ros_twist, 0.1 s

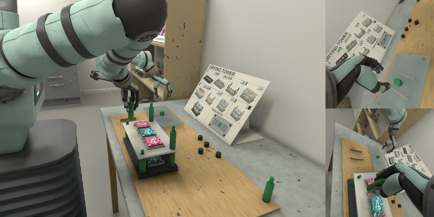R 382 -38 178, -1 -1 -100, 78 63 -1, 13, tips 13 26 105, 20 51 106, 5 52 106. L 593 184 132, 0 0 -100, -89 46 0, 37, tips 13 -15 104, 20 -64 105, 5 -64 105. Base. Camera 228 -714 450, 35 86 -37, 93 -37 3

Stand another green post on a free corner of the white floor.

right_twist: {linear: {x: -0.007, y: 0.171, z: -0.075}, angular: {x: 0.00, y: 0.02, z: 0.17}}
right_gripper: {position: 0.000}
right_thumb: {thumb_x: 0.000, thumb_y: 0.000, thumb_z: 0.000}
right_index: {index_x: 0.000, index_y: 0.000, index_z: 0.000}
right_middle: {middle_x: 0.000, middle_y: 0.000, middle_z: 0.000}
left_twist: {linear: {x: -0.001, y: 0.003, z: 0.000}, angular: {x: 0.00, y: 0.00, z: 0.00}}
left_gripper: {position: 0.036}
left_thumb: {thumb_x: 0.000, thumb_y: 0.000, thumb_z: 0.000}
left_index: {index_x: 0.000, index_y: 0.000, index_z: 0.000}
left_middle: {middle_x: 0.000, middle_y: 0.000, middle_z: 0.000}
cmd_vel: {linear: {x: 0.000, y: 0.000}, angular: {z: 0.00}}
